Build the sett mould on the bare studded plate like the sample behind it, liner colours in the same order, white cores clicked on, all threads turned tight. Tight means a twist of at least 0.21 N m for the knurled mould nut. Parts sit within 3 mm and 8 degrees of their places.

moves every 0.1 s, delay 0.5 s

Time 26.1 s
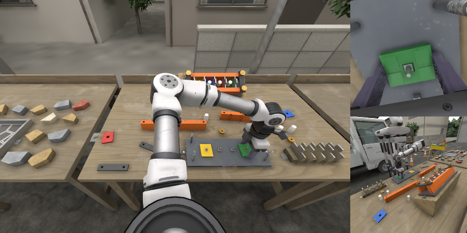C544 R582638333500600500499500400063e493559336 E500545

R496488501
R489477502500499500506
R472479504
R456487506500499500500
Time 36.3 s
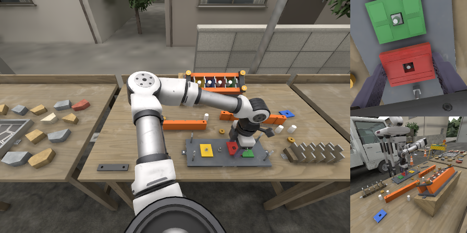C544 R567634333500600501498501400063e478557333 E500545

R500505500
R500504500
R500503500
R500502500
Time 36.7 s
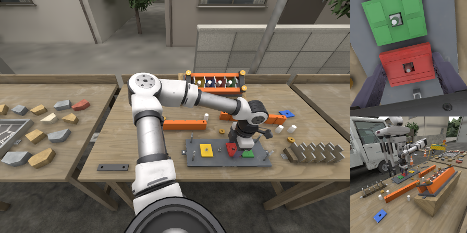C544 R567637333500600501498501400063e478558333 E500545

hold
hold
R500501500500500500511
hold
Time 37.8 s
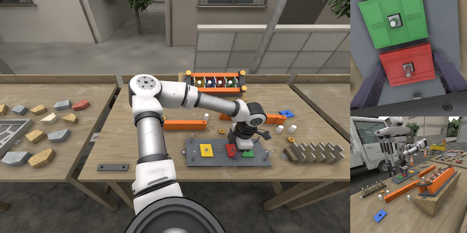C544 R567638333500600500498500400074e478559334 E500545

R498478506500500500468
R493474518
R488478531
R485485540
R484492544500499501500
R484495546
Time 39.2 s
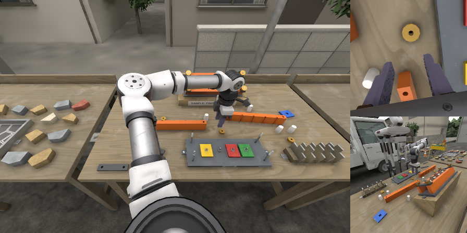C544 R553625371500600500499500400042e472557331 E500545

hold
hold
hold
R497509500
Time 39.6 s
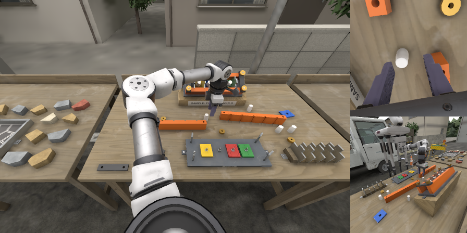C544 R548623385500600500499500400042e475559333 E500545

R494518501
R495524501
R497524500
R499522499
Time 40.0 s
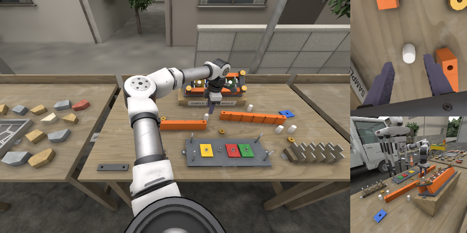C544 R548623387500600500499500400042e475559333 E500545

R500519500
R500516500
R500511500
R500505500
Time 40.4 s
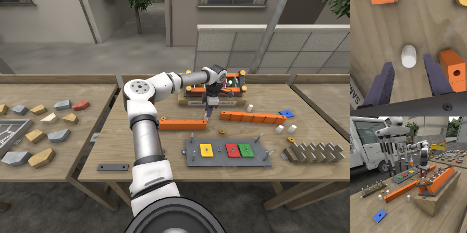C544 R546632387500600500499500400042e473564333 E500545

R500502500
hold
R500500500500500500460
R500500500500500500460
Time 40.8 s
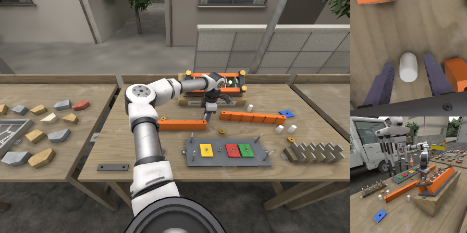C544 R546639387500600500499500400042e473567334 E500545

R500500500500500500460
hold
R500500500500500500463
hold
hold
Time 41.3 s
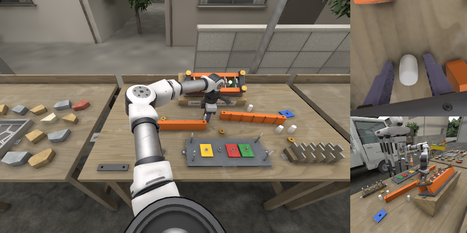C544 R546640387500600500499500400042e473568334 E500545

hold
hold
hold
hold
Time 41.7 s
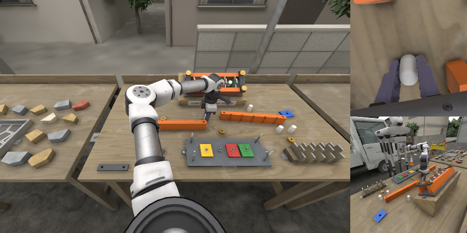C544 R546640387500600500499500400022e473568334 E500545

hold
R499487498
R499474495
R498465486
R496464476
R494473464
R493486455
R492495451
R492499449
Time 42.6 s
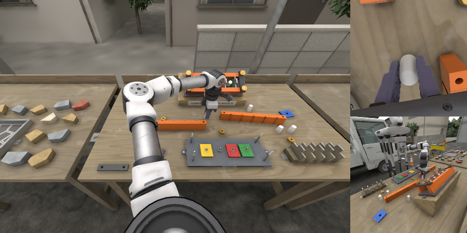C544 R545630384500600500499500400022e471562332 E500545

R492502449
R492504449
R493504452
R493505456
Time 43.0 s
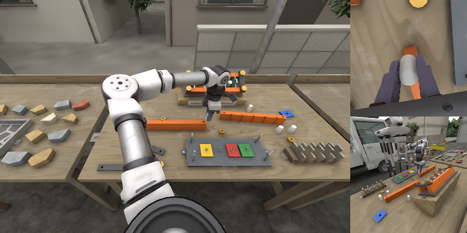C544 R542623366500600501499501400022e461555326 E500545

R495508466
R497510477
R499507488
hold
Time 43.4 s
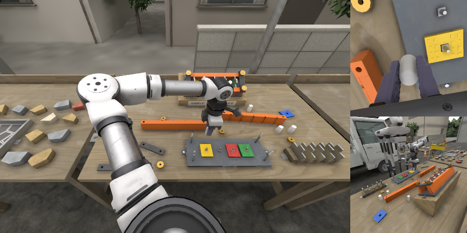C544 R538624344499600501499501400022e452551320 E500545

R500500500
hold
R500501501
R501503501
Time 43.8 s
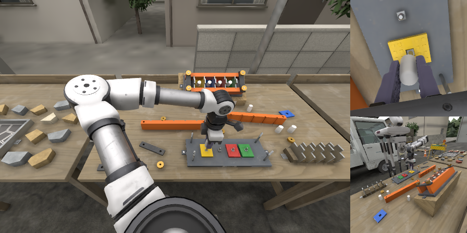C544 R537627333499600500499500400022e449551318 E500545

R501506500
R501507500
R500507500
R500507500
R500508500
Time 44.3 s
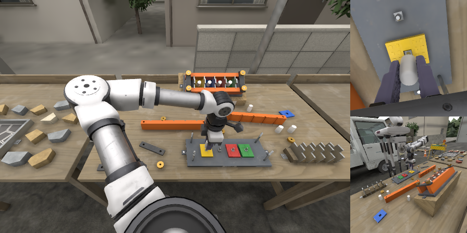C544 R537628334499600500499500400022e449552318 E500545

R500508500
R500508500
R500507500
R500507500
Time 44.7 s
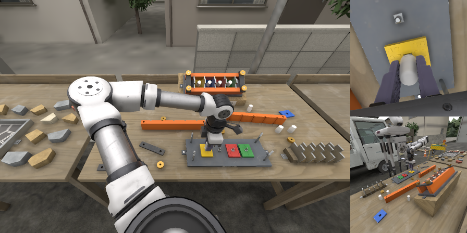C544 R537631334499600500499500400022e450553319 E500545

R500509500
R500511500
hold
R500510500500500499500
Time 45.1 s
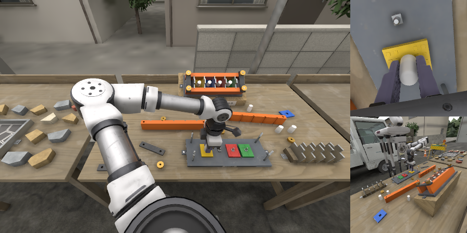C544 R537634334499600500499500400022e450554320 E500545

hold
hold
R501504500
R501499500
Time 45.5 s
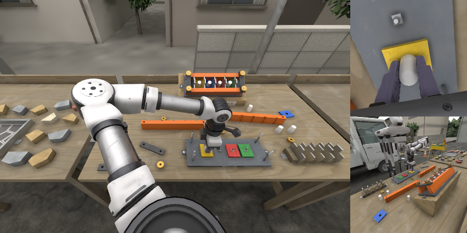C544 R537634334499600500499500400022e450555320 E500545

R500498500
hold
hold
R500500500
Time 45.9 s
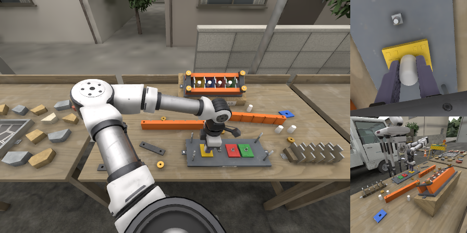C544 R537634334500600501499501400022e450554320 E500545

hold
hold
hold
R500500500500500500512
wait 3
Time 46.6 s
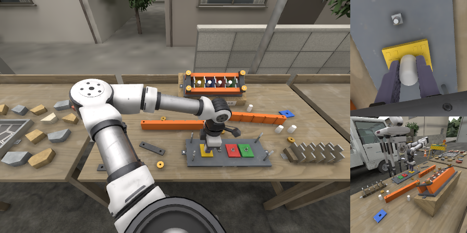C544 R537634333500600501499501400022e449554319 E500545

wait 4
R501485501500502500500
R504472505500506500540
R513470517500515500540
R523476529499523501540
R530486538499526501540
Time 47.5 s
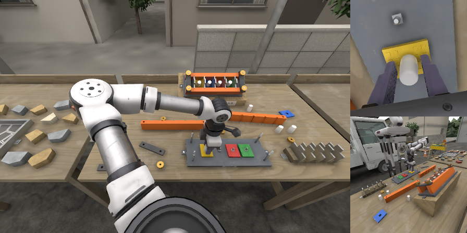C544 R537634333500600501499501400034e449554319 E500545

R533495541500526500500
R534499543500526500500
R534499544500527500500
R534499544501527500500
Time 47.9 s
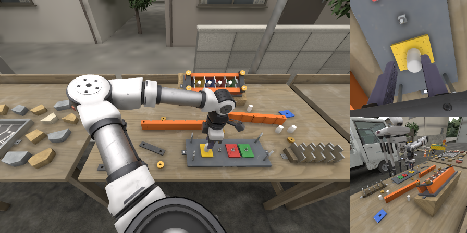C544 R541623339500600501483501401047e454551322 E500545

R534500543501526500500
R534499543500526500500
R534499544500527500500
R533500543501526500500
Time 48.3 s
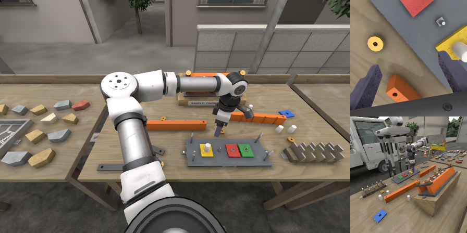C544 R555620356499600499446499416080e471556331 E500545

R531500541501524500500
R526500534501521500500
R520500526501516500500
R511500515501509500500
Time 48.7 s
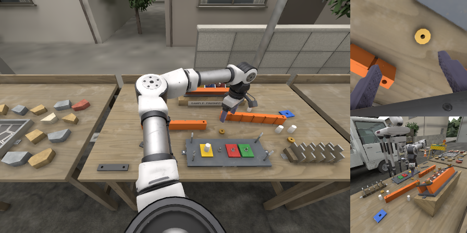C544 R570619375500600499418499443080e491561336 E500545

hold
hold
hold
B500499500
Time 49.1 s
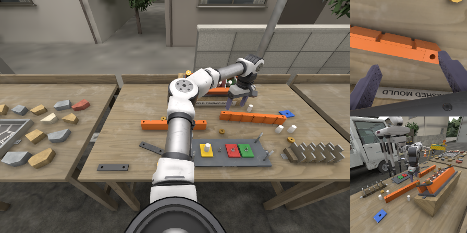C544 R583619390499600499403499474080e512565336 E500545

B500496500
B500491500
B500486500
B500481500
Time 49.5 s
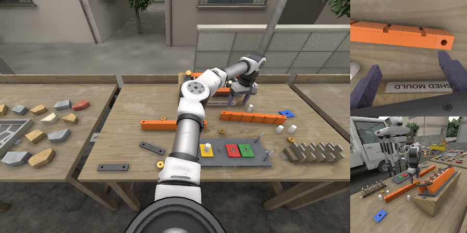C544 R585619393500600500402500479080e514565336 E500545

B500477500
B500473500
B500469500
B500466500
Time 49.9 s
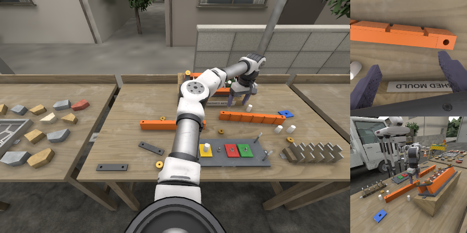C544 R585619393500600500402500479080e515565336 E500545

B500463500
B500461500
B500459500
B500458500
